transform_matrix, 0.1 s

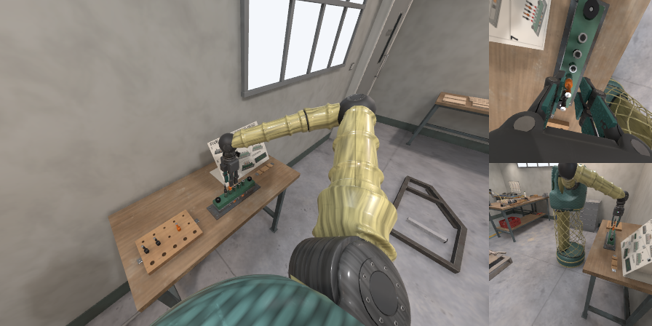R 611 -401 985, 0 1 -100, -100 -2 0, 28. Base. Camera 114 -57 1608, 57 -51 -64, -66 -75 0
matrix: 0.023 -1.000 -0.002 0.611 -1.000 -0.024 0.005 -0.401 -0.005 0.002 -1.000 0.985; gripper: 0.028
base: 0.000 0.000 0.000

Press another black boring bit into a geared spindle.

matrix: 0.024 -1.000 -0.006 0.612 -1.000 -0.024 0.004 -0.394 -0.004 0.006 -1.000 1.027
